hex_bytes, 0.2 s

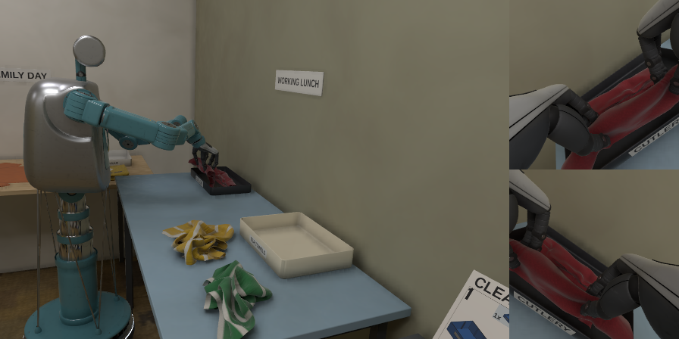R -194 453 1814, -7 99 16, 93 0 38, 5, tips 13 32 126, 21 50 126, 4 53 127. L -243 458 1935, 7 98 -17, -92 0 -38, 9, tips 17 -28 125, 21 -56 127, 4 -49 126. Base. Camera 551, 1 24 97, 100 -5 0

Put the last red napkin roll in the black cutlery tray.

7ED82F84C800800800FFF8008008008008008008008008007F97D1841800800800FF4800800800800800800800800800800800800
